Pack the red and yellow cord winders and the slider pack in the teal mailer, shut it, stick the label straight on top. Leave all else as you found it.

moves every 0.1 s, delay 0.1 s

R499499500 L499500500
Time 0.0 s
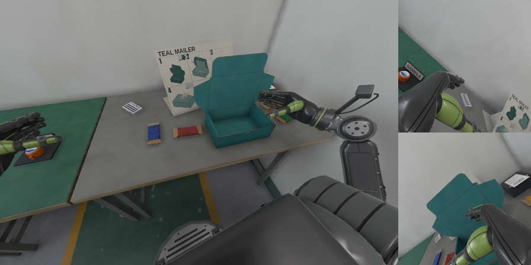C547 R554566343402517511511495599096t515488623i521606624m504606625r487607622l472604602e604608255 L402559309556516581581508442096t515512623i521394624m504394625r487393622l472396602e406621220

Rm500498500
Ri498500500m500481499r500489501l500498501
Ri496500500m500456485r500458494l502476507
R499500501i495500500m502446462r502437467l506446496
Rm502461457r503451448l507440468
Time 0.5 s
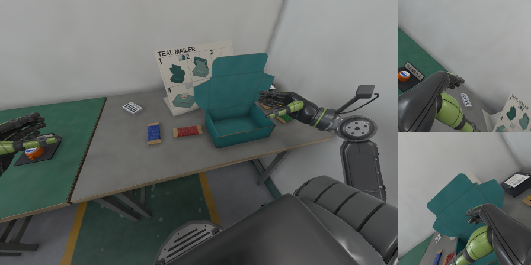C547 R554566343402517511511495599091t515488623i519605624m504582622r487588622l472597606e604608255 L402559309556516581581508442096t515512623i521394624m504394625r487393622l472396602e406621220

Ri498500500m502484470r502479458l505463455
Rl501490466
Rm500499494
Rt500501500i500499500m500500496r500501495l500501494
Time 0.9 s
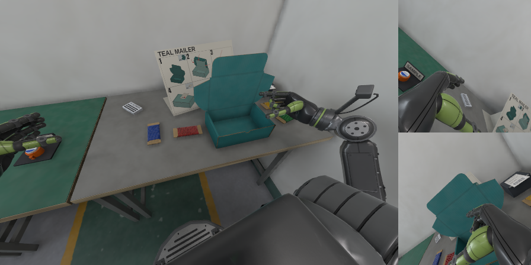C547 R554566343402517511511495599071t515488623i515605624m506544579r490540571l479538566e604608255 L402559309556516581581508442096t515512623i521394624m504394625r487393622l472396602e406621220

R499496500t500512501i500489501m500500497
R499490500t500509501i500491501
R500482500t500507501i500492501
R500475501t500503501i500496501
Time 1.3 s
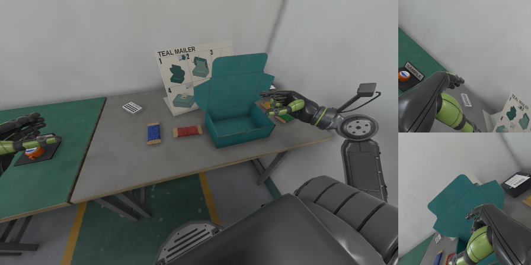C547 R554564343402517511511495599058t515497624i515596625m506544574r490540566l478539560e605607256 L402559309556516581581508442096t515512623i521394624m504394625r487393622l472396602e406621220

R499475501t500508501i500492501m500500499r500500499l501501499
R499480500t500501500i499500500m500499500r500499500l501500500 L499500501
R499488500t500506500i500494500m500500499r500500499l500500499
Rt500497499i500502499m500500501r500500501l500500501
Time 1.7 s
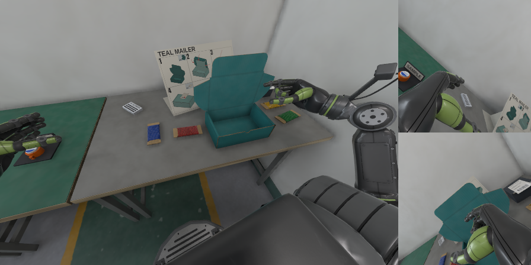C547 R554554343402517511510495599049t515502625i515590626m506544574r490540566l479539559e609602261 L402559309556516581581508442096t515512623i521394624m504394625r487393622l472396602e406621220

Rt500505500i500495500m500500499r500500499l500500499
Rt500498500i500504500m500500501r500500501l500500501
hold
hold
hold
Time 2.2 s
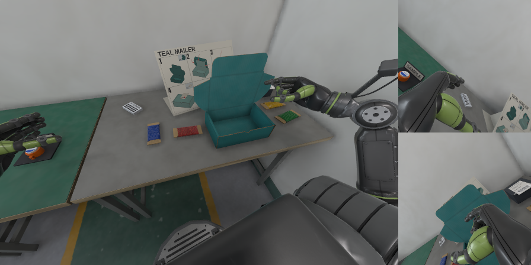C547 R554553343402517511510495599050t515502625i515591626m506543574r490540566l478539560e609602261 L402559309556516581581508442096t515512623i521394624m504394625r487393622l472396602e406621220

R499499501
Rr500500499
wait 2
R499498500 L499499500
R499495500e501495499 L499496500e500496500
R499489500e501488499 L499489500e500489500
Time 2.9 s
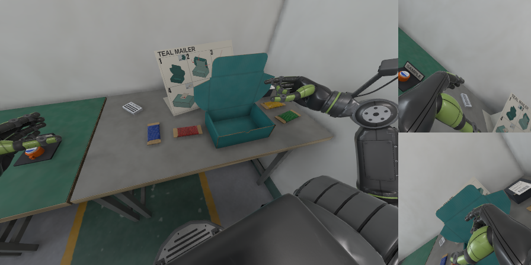C547 R554553343402517511510495599051t515502625i515592626m506544575r490540566l478539560e610602261 L402558309556516581581508442096t515512623i521394624m504394625r487393622l472396602e406621220

R499482501e500482500 L499482500e500482500
R499476501e501478501 L499477501e498478502
R499473500e502476503 L499474501e496476503
R499476500e501478501 L499477500e498478501
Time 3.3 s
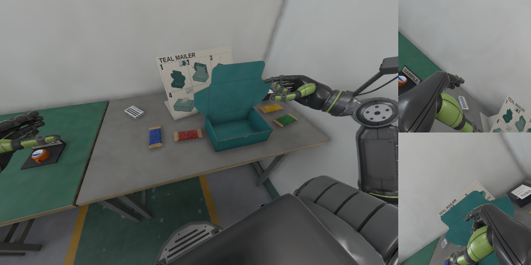C547 R554552343402517511510495599051t515502625i515592626m506544575r490540566l478539560e610602262 L402557309556516581581509442096t515512623i521394624m504394625r487393622l472396602e405621221

R499479500e500480500 L499479500e500480500
R499480500e500480500 L499480500e500480500
R499480500e500481500 L499481501e500481500
R499481500e500481500 L499481500e501481500
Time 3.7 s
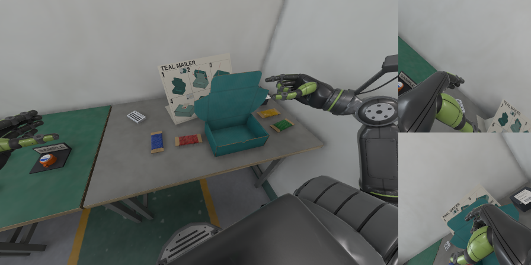C547 R554551343402517511510495599051t515502625i515592626m506544575r490540566l478539560e611601262 L402557309556516581581508442096t515512623i521394624m504394625r487393622l472396602e404621221

R499480501e500481500 L499481500e501481500
R499481501e499481499 L499481500e501481499
R499480500e499481499 L499481500e501480499
R499482500e498482498 L499483500e503482498
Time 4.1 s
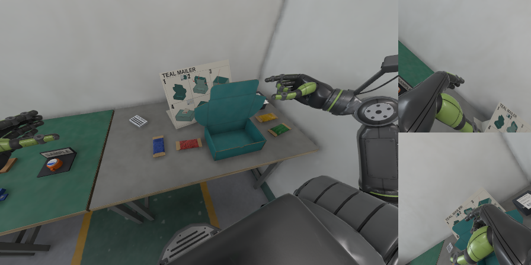C547 R554552343402517511510495599051t515502625i515592626m506544575r490540566l478539560e610602262 L402557309556516581581508442096t515512623i521394624m504394625r487393622l472396602e405621221

R499488500e497486496 L499488500e505486496
R499495500
hold
hold
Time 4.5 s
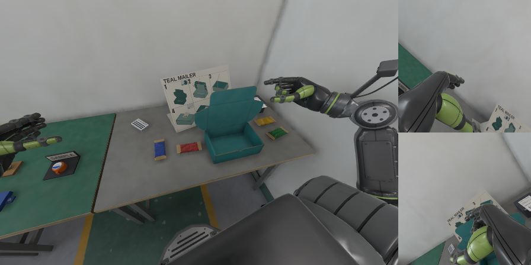C547 R554554343402517511510495599051t515502625i515592626m506544575r490540566l478539560e610602261 L402559309556516581581508442096t515512623i521394624m504394625r487393622l472396602e406621220

hold
hold
B501501502
B508504513
B520509530
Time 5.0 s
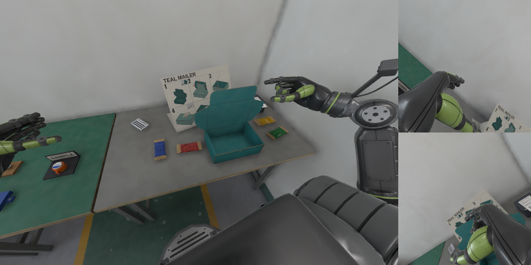C547 R554553343402517511510495599051t515502625i515592626m506544575r490540566l478539560e610601261 L402559309556516581581508442096t515512623i521394624m504394625r487393622l472396602e406621220

L496502503 B530514545
B534516552
B531515549
B524511537
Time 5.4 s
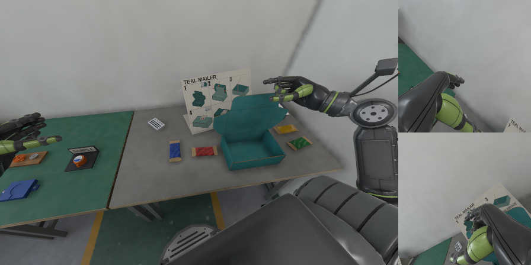C547 R553553344402517511510495599051t515502625i515592626m506544575r490540566l478539560e610601261 L401559310556517581581508442096t515512623i521394624m504394625r487393622l472396602e406621220

B512506519
hold
hold
hold
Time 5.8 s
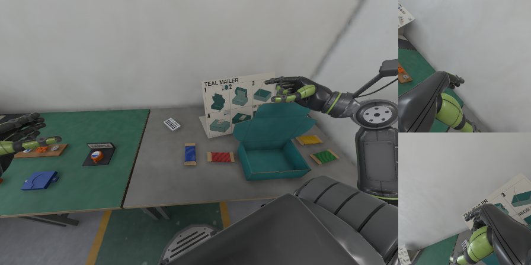C547 R554553343402517511510495599051t515502625i515592626m506544575r490540566l478539560e611602260 L403559308556516581581508442096t515512623i521394624m504394625r487393622l472396602e407621219

hold
hold
hold
hold
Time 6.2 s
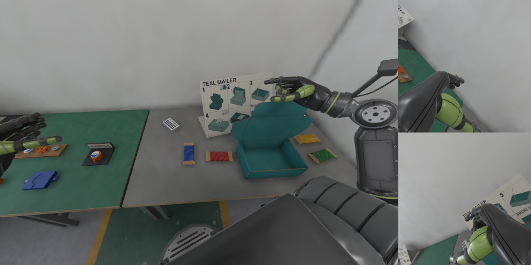C547 R554553343402517511510495599051t515502625i515592626m506544575r490540566l478539560e610601261 L402559309556516581581508442096t515512623i521394624m504394625r487393622l472396602e406621220

hold
hold
R493499504500501499500
R485500509501502498500
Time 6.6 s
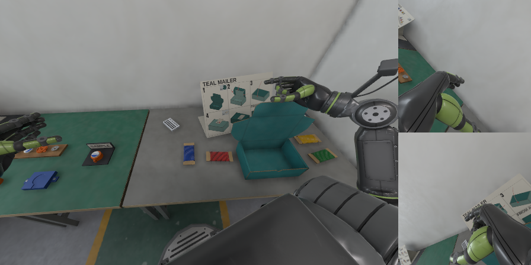C547 R554553343402517511510495599051t515502625i515592626m506544575r490540566l478539560e610601261 L402559309556516581581508442096t515512623i521394624m504394625r487393622l472396602e406621220

R473501515501504497500
R464501521501506496500
R459503524501507495500
R456506525501508494500
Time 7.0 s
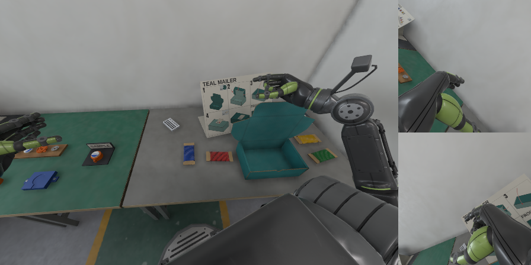C547 R543554350404521516515493599051t515502625i515592626m506544575r490540566l478539560e613596266 L402559309556516581581508442096t515512623i521394624m504394625r487393622l472396602e406621220

R456511525500508494500
R458515524499508495500
R467516519499507496500
R475514514498505496500e500473528
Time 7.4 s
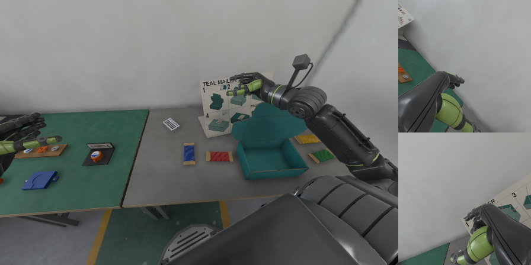C547 R523561361408530527525491596051t515502625i515592626m506544575r490540566l478539560e616582286 L402559309556516581581508442096t515512623i521394624m504394625r487393622l472396602e406621220

R478514512498505497500e499469527
R481515511498505497500e495479525
R483515510498504497500e488502522
R484515509497504496500e480522521
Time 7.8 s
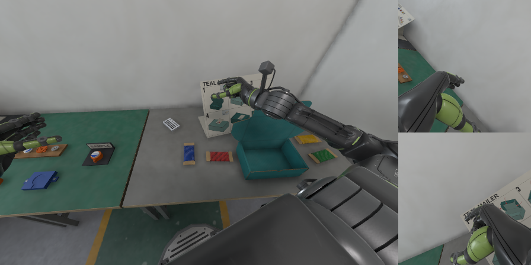C547 R515568366412535531531493595051t515502625i515592626m506544575r490540566l478539560e615573294 L402559309556516581581508442096t515512623i521394624m504394625r487393622l472396602e406621220

R482516508497504496500e475531520
R479518509496504496500e469533521
R473525514495505494500e459535525
R466531516494507492500e449534528
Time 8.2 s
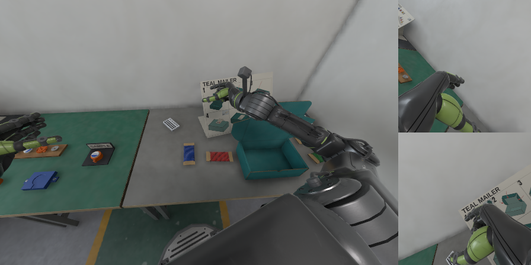C547 R508576371416541535536495593051t515502625i515592626m506544575r490540566l478539560e604585303 L402559309556516581581508442096t515512623i521394624m504394625r487393622l472396602e406621220

R463533517493508492500
R464532517493508492500
R465532517493508492500
R466532516494508492500
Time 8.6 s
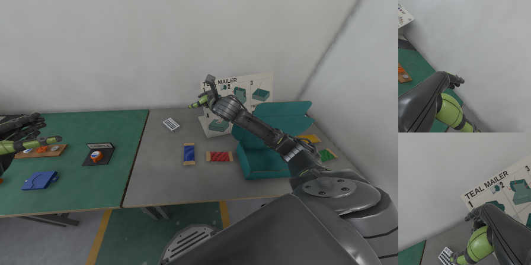C547 R493591379426554539546500589051t515502625i515592626m506544575r490540566l478539560e581598314 L402559309556516581581508442096t515512623i521394624m504394625r487393622l472396602e407621219

R466532515494508492500
R466533516494508492500e451504510
R467533516494508492500e452500508
R467533516494508493500e451499505
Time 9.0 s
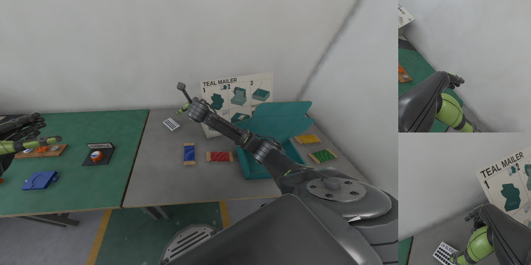C547 R478607387438567541556501583051t515502625i515592626m506544575r490540566l478539560e559602320 L402559309556516581581508442096t515512623i521394624m504394625r487393622l472396602e407621219

R467534515495509493500e449497503
R468533515495509493500e448493501
R470531514495508493500e450486501
R475527512496507495500e455484500
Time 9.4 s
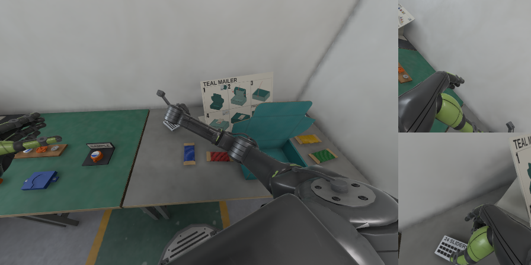C547 R464623394452577542567501575051t515502625i515592626m506544575r490540566l478539560e537600321 L402559309556516581581508442096t515512623i521394624m504394625r487393622l472396602e407621219

R483520509497505496500
R491512505498503498500
R498504502
hold
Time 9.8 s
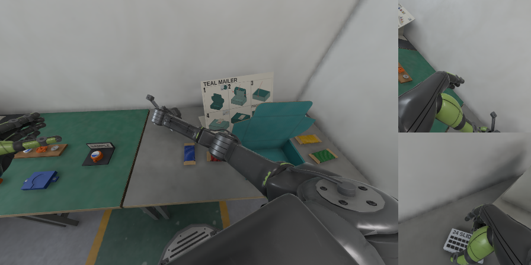C547 R456632398460582542572500569051t515502625i515592626m506544575r490540566l478539560e521595320 L403559309556516581581508442096t515512623i521394624m504394625r487393622l472396602e407621219

hold
hold
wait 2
R502499499
R503499499
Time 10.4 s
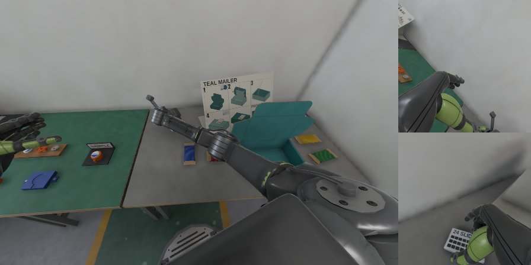C547 R456633398460582542572500569051t515502625i515592626m506544575r490540566l478539560e521595320 L402559309556516581581508442096t515512623i521394624m504394625r487393622l472396602e407621219

hold
hold
hold
R503503497
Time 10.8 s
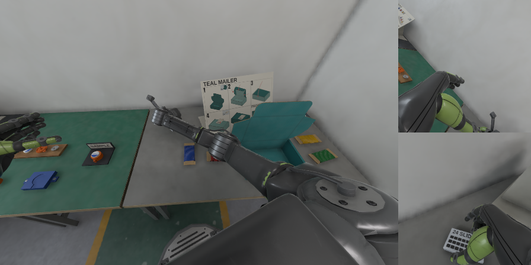C547 R456633398460582541572500569051t515502625i515592626m506544575r490540566l478539560e521595320 L402559309556516581581508442096t515512623i521394624m504394625r487393622l472396602e407621219

R505509496500499500500
R506515496
R505518496t500503500i500496500
R504516497t500509500i500490500
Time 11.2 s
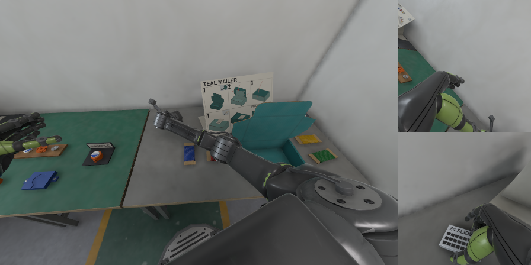C547 R458638397460582541572500570051t515502625i515592626m506544575r490540566l478539560e523597319 L402559309556516581581508442096t515512623i521394624m504394625r487393622l472396602e407621219

R502510499t500510500i500490500
Rt500509500i500490500
R500501499t500509500i500489500
Rt500509500i500492500
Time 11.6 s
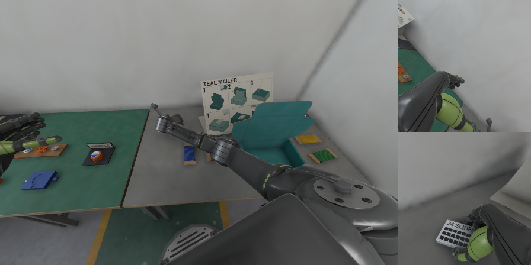C547 R458642396460582541572500570035t515512625i515580626m506544575r490540566l478539560e523599318 L402559309556516581581508442096t515512623i521394624m504394625r487393622l472396602e407621219

R501499500t500502499i500496499m500500499l501500499
Rt500508499i501490498m500500497r500500497l501500497
Rt501514498i502485497
Rm500500497r500500497l501500497
Rt501518498i502484498m500500497r500500497l501500497 Li499500500m500507500r500502500
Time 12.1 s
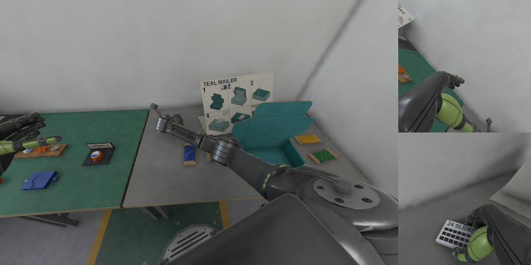C547 R458642397460582541572500570033t515512625i515578625m506544572r490540564l479539558e523599318 L402559309556516581581508442096t515512623i521394624m504394625r487393622l472396602e407621219

Ri501484498m500500497 Li497500500m500533494r500520501l501508504
Rm500500497r500500497l500500498 Li495500500m501555473r501551487l503537506
Rm500500497r500501497l500500498 Lm502549457r502561457l507561486
Li497500500m502526462r502540448l506552460
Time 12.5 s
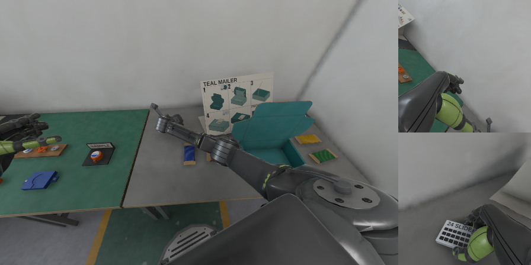C547 R458642397460582541572500570033t515513625i515578625m506544569r490540560l479539555e523599318 L402559309556516581581508442084t515512623i518395624m504431617r488420621l473410608e407621219

Rm500500497r500501498l500501498 Lr502513464l504525456
Lm500502493r501501488l500503472
Rm500500497r500501498 Lm500500494r500500498l500500492
R501498499 L502500500t500495501i500509501m500500496r500500496l500499496
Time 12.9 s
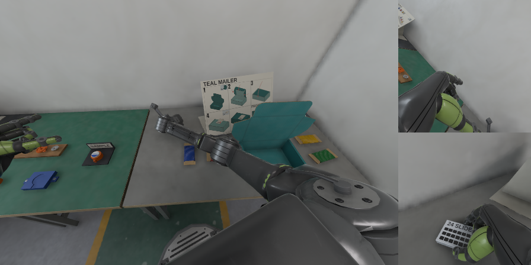C547 R458642397460582541572500570033t515513625i515578625m506544565r490541558l479540552e523599318 L402559309556516581581508442071t515512623i515395624m506457579r490460570l479462564e407621219

R501494499m500501498r499501499l500501499 L503505502498501502500t500488501i500515501
R502488498500499500500 L504511504496503504500t500486501i500508501
R502479494500496500500 L507522508493505506500t500494500i500505500
R503473488500493500500 L509531512491506508500t500498500i500502500
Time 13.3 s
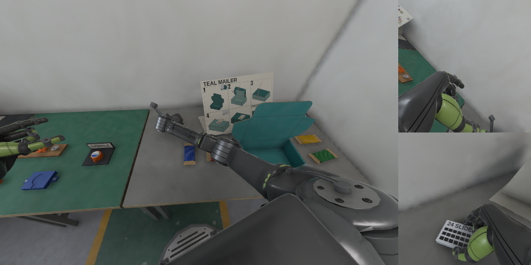C547 R458640396460582541571500570033t515513625i515578625m506545563r490542556l478541551e524599318 L403562310557520579580509440054t515501624i515407625m506456575r490460566l478461560e406621218

R505471482500488500500e528502507 L511537514489507510500t500496500i500508500m500500499
R505473476500484500500e534502507 L511539515488508511500t500499500i500501500
R506474472499482500500 L511540515488508511500t500498500
R506475471499481500500 L511539515489508511500i500497500
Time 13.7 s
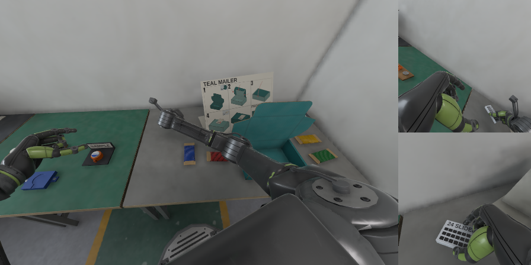C547 R459628388453582534558500581033t515513625i515578626m506545562r490542556l478541551e535600321 L407579316561541568572509431047t515497624i515413625m506456574r490460566l478461560e405620216

R506475471500481500500 L512540515488508512500m500500501
R505475471500481500500 L511540515488508512500
R505475470499480500500 L511540516488508511500
R505474471499480500500e525490505 L511540516488508511500
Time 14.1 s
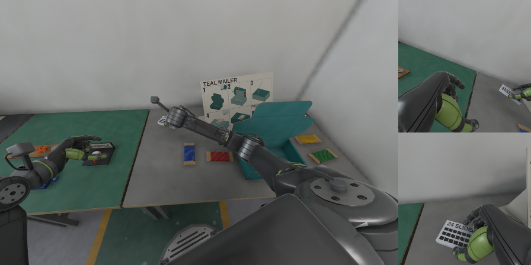C547 R461617375446582519533500594033t515513625i515578626m506545562r490542556l478541551e548600322 L412598322559562551561507421048t515497624i515410625m506456574r490460566l478461560e402618218

R505474471500481500500e523488505 L511538514489508511500
R505474471500481500500e520489504 L510534512490507510500
R505475470499481500500e518489504 L508526509492505507500
R504474470499481500500 L505516506495503505500
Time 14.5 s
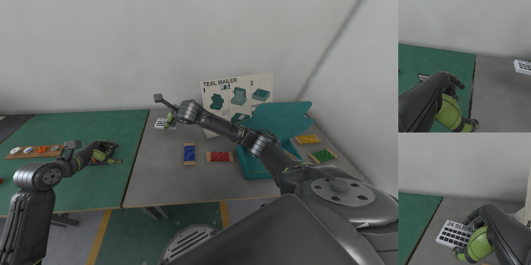C547 R463606361443582503505500600033t515513625i515578626m506545562r490542556l478541551e558596324 L416616328553578532550502413048t515497624i515410625m506456575r490460566l478461560e401616224

R504474470500481500500 L503507502
R504474470500480500500
R504474470500480500500
R504474470499481500500
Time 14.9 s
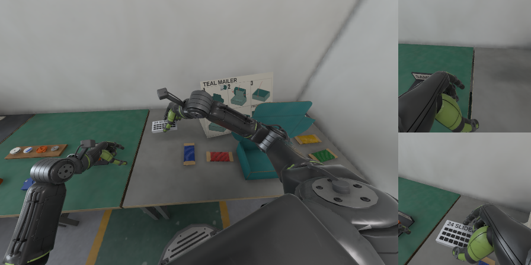C547 R465595348445582487476500597033t515513625i515578626m506545562r490542556l478541551e565591325 L417621330551582527548500412048t515497624i515410625m506456575r490460566l478461560e401616226

R504475472499482500500
R503477474500483500500
R503483480500487500500
R502489487500492500500
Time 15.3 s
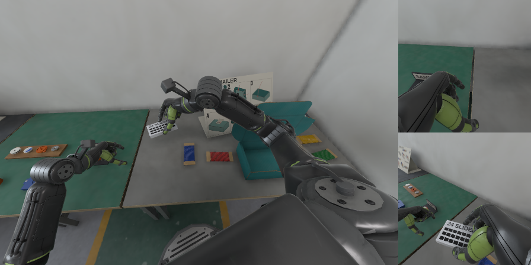C547 R467584334451582471449500586033t515513625i515578626m506545562r490542556l478541551e567586328 L417621330551582527548500412048t515497624i515410625m506456575r490460566l478461560e401616226

R501494493
R501497497499499500500
hold
R500499500
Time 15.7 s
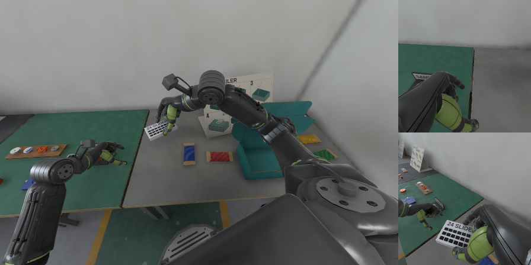C547 R467582331452582468445500583033t515513625i515578626m506545562r490542556l478541551e567585328 L417621330551582527548500412048t515497624i515410625m506456575r490460566l478461560e401616226

hold
hold
R500499499
R499499499 L501498499
hold
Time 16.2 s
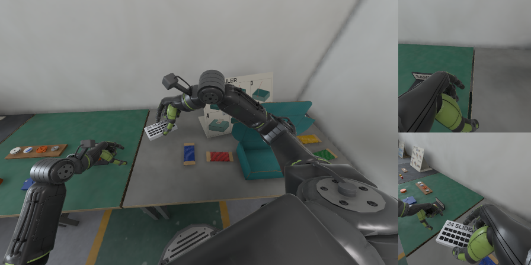C547 R467582332452582468445501583033t515513625i515578626m506545562r490542556l478541551e567585328 L417621330551582527548500412048t515497624i515410625m506456575r490460566l478461560e401616226

L500498499
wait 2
B499498497
B495492486
B489483472
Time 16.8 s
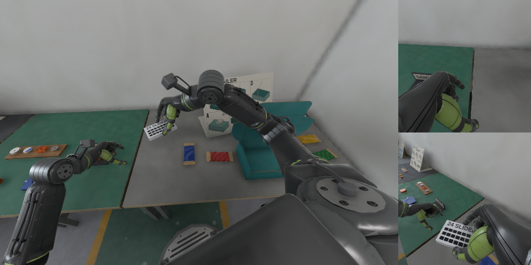C547 R467582332452582468445501583033t515513625i515578626m506545562r490542556l478541551e567585328 L417621330551582527548500412048t515497624i515410625m506456575r490460566l478461560e402616226

B484475458
B479469446
B476464437
B473461431
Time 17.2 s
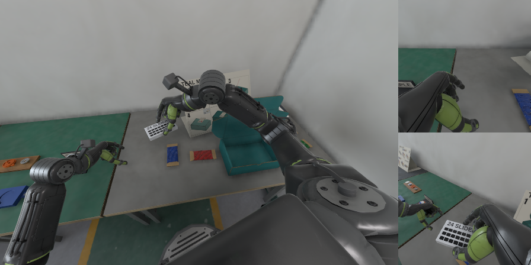C547 R468582331452582468445501583033t515513625i515578626m506545562r490542556l478541551e568585328 L418621330551582527548500412048t515497624i515410625m506456575r490460566l478461560e402616226

B472460429
B472460430
B474462434
B478467442
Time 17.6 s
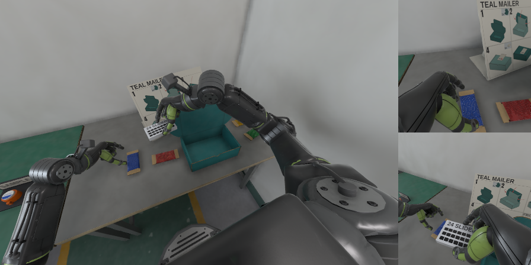C547 R467582331452582468445501583033t515513625i515578626m506545562r490542556l478541551e566585328 L417621330551582527548500412048t515497624i515410625m506456575r490460566l478461560e401616226

B482473452
B487480464
B492488478
hold
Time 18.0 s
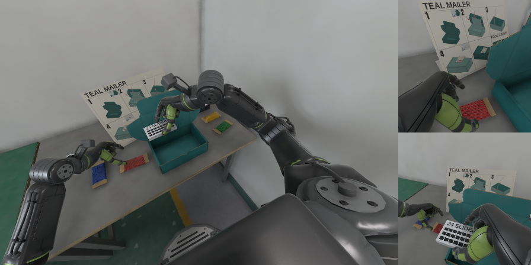C547 R466582332452582468445500583033t515513625i515578626m506545562r490542556l478541551e565585328 L416620330550582527548500412048t515497624i515410625m506456575r490460566l478461560e400616226

hold
hold
hold
hold
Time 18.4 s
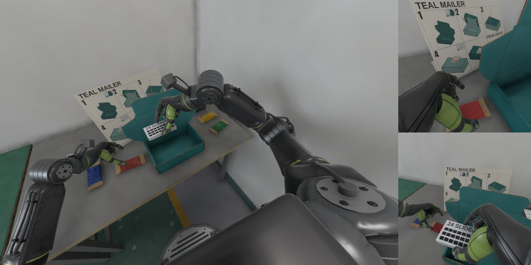C547 R467582332453582468445501583033t515513625i515578626m506545562r490542556l478541551e567585328 L417621330551582527548500412048t515497624i515410625m506456575r490460566l478461560e402616226

hold
hold
hold
R499506503
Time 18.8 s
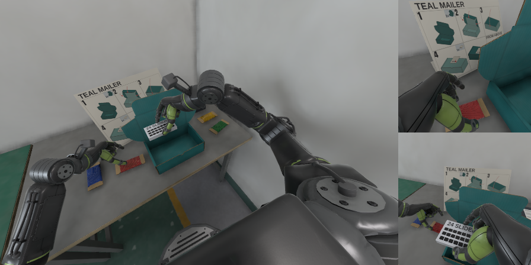C547 R467582332452582468445500583033t515513625i515578626m506545562r490542556l478541551e566585328 L417620330550582527548500412048t515497624i515410625m506456575r490460566l478461560e401616226

R499514507
R499525513
R498535518
R497542521
